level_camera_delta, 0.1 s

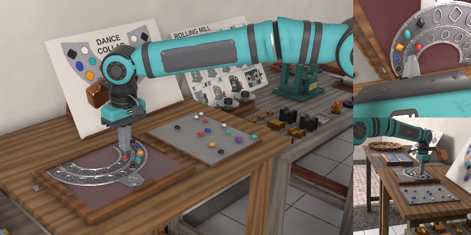R -131 585 1061, 0 100 0, -72 0 -70, 0. Camera 1450, 0 43 90, 100 -1 0

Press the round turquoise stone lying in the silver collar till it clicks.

R500506500500500499501
